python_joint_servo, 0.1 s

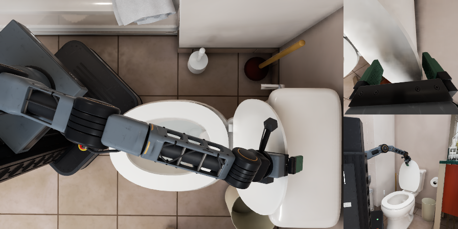R joints 62 59 45 19 36 64, 438 -643 865, 48 -49 -73, 49 -54 69, 94. Torso joints 349. Camera 333 -364 1730, -2 1 -100, 71 -70 -2
arm.servo_j([1.088, 1.021, 0.789, 0.337, 0.623, 1.109])
arm.gripper.move(0.094)
torso.move(0.349)

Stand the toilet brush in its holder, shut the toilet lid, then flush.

arm.servo_j([1.091, 0.969, 0.876, 0.350, 0.599, 1.090])
